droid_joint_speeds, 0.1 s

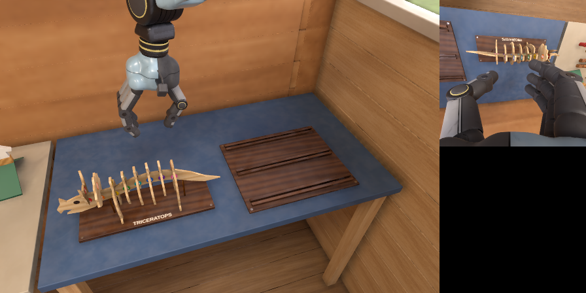R joints -14 44 26 79 -10 56 -60, 735 434 319, -3 18 -98, -12 98 18, 60, tips 0 -43 176, 30 40 178, 0 40 178, -30 40 178. Torso joints 595. Camera 125 372 778, 72 -13 -68, -18 -98 -1

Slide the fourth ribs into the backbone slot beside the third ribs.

done
